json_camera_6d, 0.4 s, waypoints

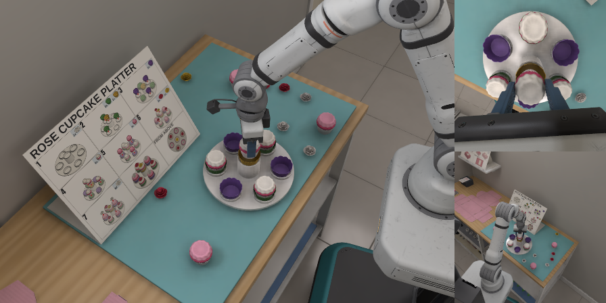R 57 -19 1209, 2 60 80, -9 -80 60, 47. Camera 1096, -1 -60 -80
{"arm": {"position": [0.057, -0.019, 1.209], "rotation": [-0.996, 0.085, -0.033, -0.088, -0.798, 0.596], "gripper": 0.047}}

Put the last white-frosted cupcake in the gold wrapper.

{"arm": {"position": [0.057, -0.004, 1.228], "rotation": [-0.996, 0.082, -0.038, -0.088, -0.797, 0.598], "gripper": 0.047}}
